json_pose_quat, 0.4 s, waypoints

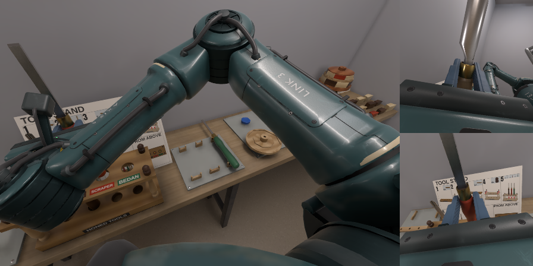R 463 102 297, 97 8 -25, 9 -100 1, 27. L 336 342 506, 46 -83 32, -87 -48 1, 26. Base. Head -25 42. Camera 106 -35 524, 67 -31 -67, -42 -91 0
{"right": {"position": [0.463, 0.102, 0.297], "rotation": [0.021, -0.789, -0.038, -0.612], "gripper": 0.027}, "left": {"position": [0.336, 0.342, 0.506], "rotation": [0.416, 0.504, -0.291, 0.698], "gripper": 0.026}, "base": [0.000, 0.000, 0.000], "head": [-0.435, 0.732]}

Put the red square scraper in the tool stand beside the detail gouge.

{"right": {"position": [0.463, 0.102, 0.287], "rotation": [0.022, -0.789, -0.038, -0.613], "gripper": 0.023}, "left": {"position": [0.335, 0.342, 0.507], "rotation": [0.416, 0.503, -0.291, 0.699], "gripper": 0.000}}
